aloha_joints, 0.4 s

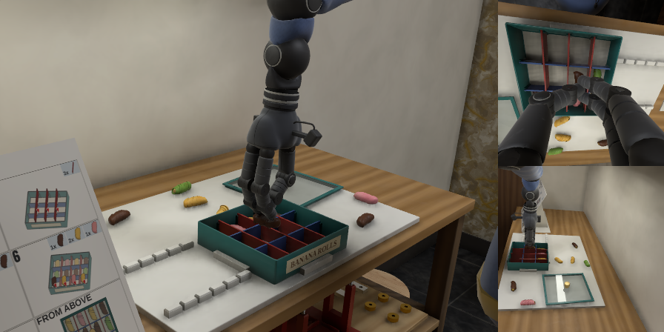R joints 100 29 -110 120 -67 -1 89, 615 -37 101, 0 10 -100, -2 99 10, 0, tips 0 -4 176, 15 3 178, -15 3 177. Torso joints 661. Base. Camera -30 718 533, 63 -69 -34, -72 -69 5
[1.738, 0.504, -1.922, 2.102, -1.168, -0.012, 1.551, 0.00, 0.000, -0.004, 0.176, 0.015, 0.003, 0.178, -0.015, 0.003, 0.177, 0.661, 0.000, 0.000, 0.000]

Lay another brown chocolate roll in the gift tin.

[1.684, 0.498, -1.943, 2.077, -1.148, -0.065, 1.524, 0.00, 0.000, 0.007, 0.169, 0.015, -0.007, 0.173, -0.015, -0.007, 0.173, 0.661, 0.000, 0.000, 0.000]
